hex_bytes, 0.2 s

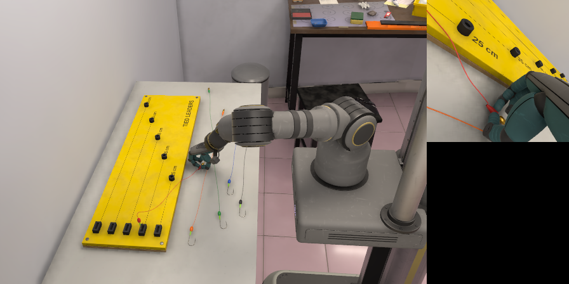R -81 938 1035, 2 100 3, -88 0 47, 0, tips 14 28 90, 16 44 91, 5 36 60. Base. Camera 935, -3 63 78, 100 4 0

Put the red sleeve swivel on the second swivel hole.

7F97FE79E800800800FFF80B8117FB80A7EF7F88018017EA800800800
